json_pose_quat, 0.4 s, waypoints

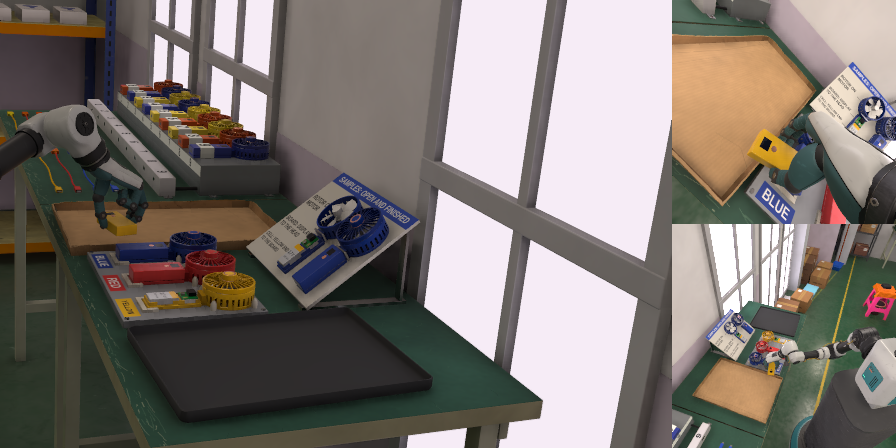R 416 -368 74, 0 0 -100, 96 -27 0, 37, tips 15 19 124, 24 71 125, 7 71 125, -10 41 56, -22 42 51. Base. Camera -831 -1784 645, 78 56 -28, 60 -79 9
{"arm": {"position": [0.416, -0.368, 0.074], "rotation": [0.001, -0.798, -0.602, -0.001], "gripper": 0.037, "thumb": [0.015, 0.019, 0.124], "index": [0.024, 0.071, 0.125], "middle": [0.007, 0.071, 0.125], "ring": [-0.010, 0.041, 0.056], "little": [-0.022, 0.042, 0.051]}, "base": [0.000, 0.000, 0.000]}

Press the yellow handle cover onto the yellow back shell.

{"arm": {"position": [0.378, -0.454, 0.080], "rotation": [0.000, -0.920, -0.393, -0.001], "gripper": 0.022, "thumb": [0.018, 0.051, 0.114], "index": [0.022, 0.056, 0.122], "middle": [0.006, 0.054, 0.119], "ring": [-0.010, 0.043, 0.056], "little": [-0.021, 0.041, 0.051]}}
